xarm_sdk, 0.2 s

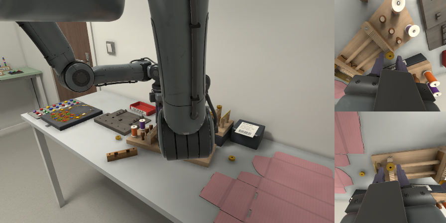R 395 -113 114, 0 0 -100, -26 97 0, 36. L 452 92 114, 0 0 -100, 63 78 0, 36. Base. Camera -168 -400 503, 73 53 -42, 59 -81 1
right.set_servo_cartesian([395.2, -113.0, 113.7, -180.0, 0.0, -165.1])
right.set_gripper_position(323)
left.set_servo_cartesian([452.4, 92.5, 113.9, 180.0, -0.2, 141.3])
left.set_gripper_position(326)
base.move(0.0, 0.0, 0.0)

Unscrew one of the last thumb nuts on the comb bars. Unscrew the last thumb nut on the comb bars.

right.set_servo_cartesian([395.3, -112.0, 105.7, -180.0, 0.0, -165.0])
left.set_servo_cartesian([452.3, 92.5, 104.9, 180.0, -0.2, 141.1])
base.move(-0.1, -0.2, 0.0)
